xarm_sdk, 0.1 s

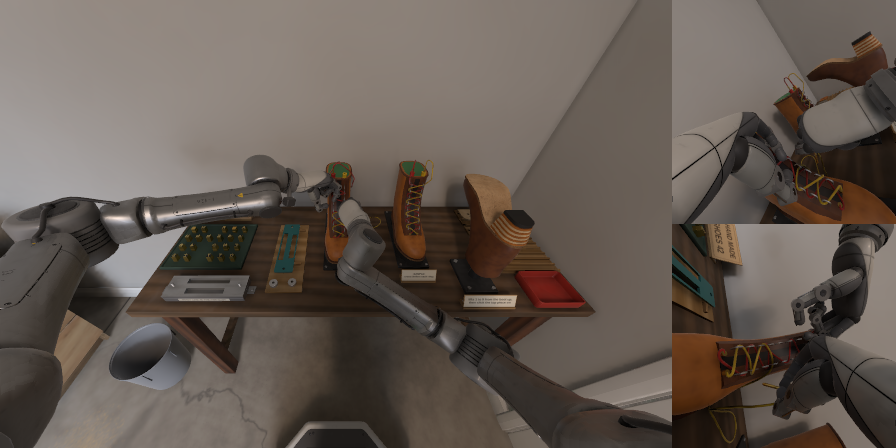R 697 -67 149, 70 -37 -60, 69 57 45, 0, tips 19 45 123, 19 58 124, 7 48 71, -11 46 63. L 695 19 199, 19 -33 -92, -56 74 -38, 5, tips 17 -35 122, 19 -67 124, 6 -47 79, -11 -43 72. Base. Head 0 42. Camera 139 1 617, 74 0 -67, 0 -100 0
right.set_servo_cartesian([697.1, -67.2, 148.7, 143.3, 41.1, 103.5])
right.set_gripper_position(0)
right.move_thumb(18.6, 44.9, 123.2)
right.move_index(19.2, 58.3, 124.5)
right.move_middle(7.4, 47.7, 70.7)
right.move_ring(-11.0, 45.5, 62.6)
left.set_servo_cartesian([695.2, 18.6, 199.0, -157.8, -2.6, -144.1])
left.set_gripper_position(44)
left.move_thumb(17.1, -35.2, 122.4)
left.move_index(18.8, -67.0, 123.8)
left.move_middle(6.3, -46.5, 79.5)
left.move_ring(-10.7, -43.3, 71.5)
base.move(0.0, 0.0, 0.0)
head.move(0.0, 42.0)

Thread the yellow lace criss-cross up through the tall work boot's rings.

right.set_servo_cartesian([697.6, -54.0, 156.8, 132.4, 26.1, 88.8])
right.move_thumb(19.6, 52.0, 120.2)
right.move_index(20.1, 51.7, 121.5)
right.move_middle(7.3, 47.7, 71.5)
right.move_ring(-11.0, 45.5, 62.5)
left.set_servo_cartesian([698.8, 34.8, 182.0, -152.2, -11.6, -132.7])
left.move_thumb(17.2, -35.7, 122.3)
left.move_index(18.8, -66.7, 123.7)
left.move_middle(6.2, -46.7, 79.7)
left.move_ring(-10.7, -43.3, 71.6)
base.move(-0.1, 0.0, 0.0)
